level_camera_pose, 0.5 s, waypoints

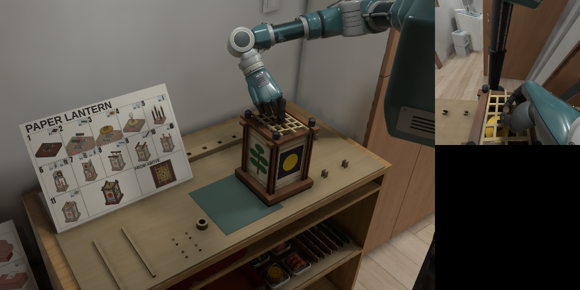R 175 628 1030, 38 92 10, 24 1 -97, 3, tips 15 34 124, 16 59 125, 7 45 62, -10 42 56, -22 41 51. Base. Camera 881, 0 58 82, 100 0 0
R544657507538592510524501403003t500500500i500500500m500500500r500500500l500500500 B500500500

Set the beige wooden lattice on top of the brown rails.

R544657508538592510524501403000t501512496i502489496
